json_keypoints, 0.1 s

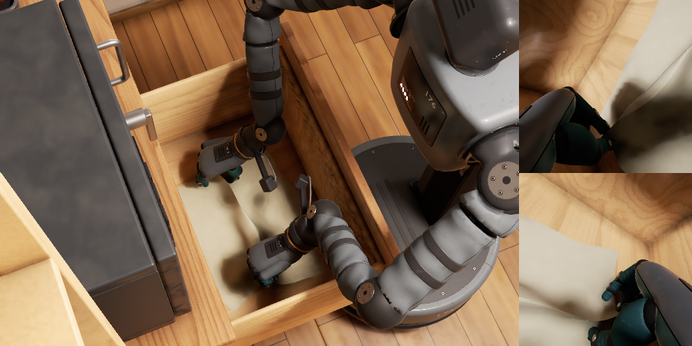R 395 -177 436, 2 -1 -100, 98 -22 2, 24, tips 15 20 124, 15 73 126, 6 44 74, -10 40 66, -22 39 59. L 379 56 473, 5 25 -97, -98 20 0, 0, tips 14 -43 124, 16 -56 127, 6 -45 63, -10 -43 56, -22 -42 51. Camera 580 446 2126, -15 -33 -93, -93 38 1
{"right": {"points": [393.2, -176.2, 555.5, 374.1, -172.2, 435.1, 416.7, -181.8, 436.0], "thumb": [14.6, 20.0, 124.3], "index": [15.2, 73.4, 125.7], "middle": [6.4, 43.9, 74.0], "ring": [-9.8, 40.4, 65.8], "little": [-21.6, 39.3, 59.2]}, "left": {"points": [372.7, 25.7, 588.9, 369.1, 58.2, 473.0, 388.7, 54.1, 473.0], "thumb": [13.9, -42.6, 124.1], "index": [16.3, -55.8, 126.7], "middle": [6.3, -44.8, 63.0], "ring": [-9.7, -43.2, 55.8], "little": [-21.6, -41.6, 51.0]}}

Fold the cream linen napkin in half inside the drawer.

{"right": {"points": [392.6, -176.2, 554.0, 376.0, -172.9, 433.7, 413.9, -181.4, 434.5], "thumb": [15.6, 22.0, 124.3], "index": [15.2, 70.4, 125.7], "ring": [-9.8, 40.5, 65.9], "little": [-21.4, 39.3, 59.3]}, "left": {"points": [372.8, 25.5, 588.8, 369.2, 58.0, 472.9, 388.8, 53.9, 472.9], "thumb": [21.7, -84.2, 97.5], "index": [26.5, -9.0, 95.3], "middle": [6.3, -44.8, 62.9], "ring": [-9.8, -43.5, 55.6], "little": [-21.1, -41.1, 51.4]}}
